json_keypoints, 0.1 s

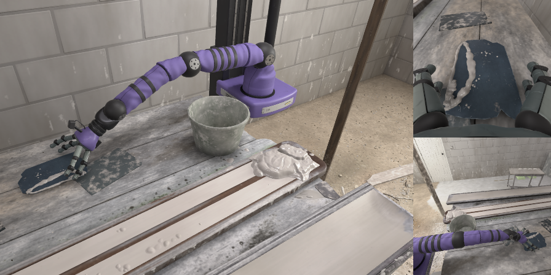R 87 -899 33, 3 -84 -54, -100 -3 0, 126, tips 18 -88 138, 18 86 139, -18 86 139, -18 -86 139. Camera 1028 -958 752, -66 46 -59, 55 83 3
{"arm": {"points": [83.8, -798.7, 98.1, 159.8, -897.3, 33.1, 13.8, -901.5, 32.6], "thumb": [18.4, -88.0, 137.7], "index": [18.4, 86.1, 138.7], "middle": [-18.4, 86.1, 138.7], "ring": [-18.4, -85.9, 138.8]}}

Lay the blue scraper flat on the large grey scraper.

{"arm": {"points": [83.9, -798.7, 93.6, 159.9, -897.4, 28.6, 13.9, -901.6, 28.5], "thumb": [18.4, -89.0, 137.7], "index": [18.4, 88.1, 137.7], "middle": [-18.4, 88.1, 137.7], "ring": [-18.4, -87.9, 137.8]}}
